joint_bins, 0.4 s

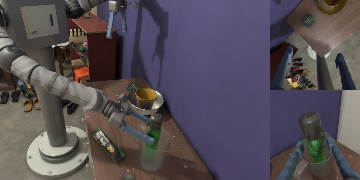R joints 79 8 -99 37 -122 7 -148, 903 -24 163, 84 41 -35, 44 -90 0, 66. L joints 134 53 -112 115 -98 113 -151, 426 252 357, 0 -1 -100, 16 -99 1, 124. Camera 1138 -456 673, -51 66 -56, 75 66 9

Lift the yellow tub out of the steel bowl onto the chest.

122 177 165 224 49 189 155 136 123 119 133 106 125 125 172 156
